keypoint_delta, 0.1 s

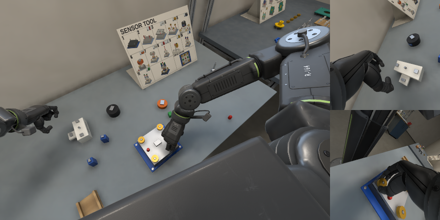R 37 521 182, 0 100 1, -52 1 -85, 19, tips 12 23 104, 20 55 105, 6 56 105, -8 33 49, -18 34 44. L -406 453 235, 0 100 0, -1 0 -100, 20, tips 14 -17 90, 14 -62 92, 5 -36 62, -8 -34 55, -18 -32 50. Base. Head -23 57. Camera 584, 0 84 54, 100 0 0

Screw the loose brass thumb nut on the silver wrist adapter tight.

R500500501498500479499499520t502519493i498489497m500490496r500501499l500500500 L500500501500500495500500504t500501501i501500500m500500500r500500500l501500499 B500500500
